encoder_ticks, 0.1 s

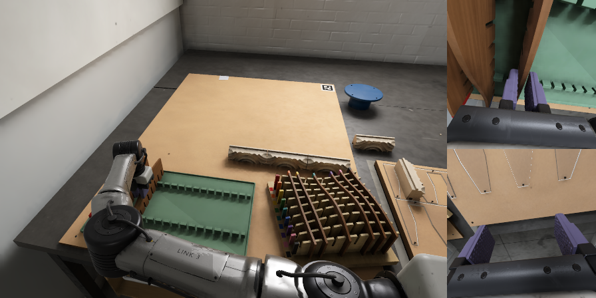R joints 82 76 -69 128 97 -102 52, 379 -360 220, 0 0 -100, 0 -100 0, 94. L joints 75 87 -85 67 -87 80 -20, 378 749 91, 0 0 -100, 1 -100 0, 15. Torso joints 240. Camera -130 357 756, 75 16 -64, 20 -98 -1
2984,2913,1267,3500,3152,887,2639,94,2896,3043,1086,2814,1061,2961,1823,15,240

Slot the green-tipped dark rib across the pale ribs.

2984,2913,1267,3500,3152,887,2639,94,2897,3043,1086,2814,1061,2961,1823,0,240
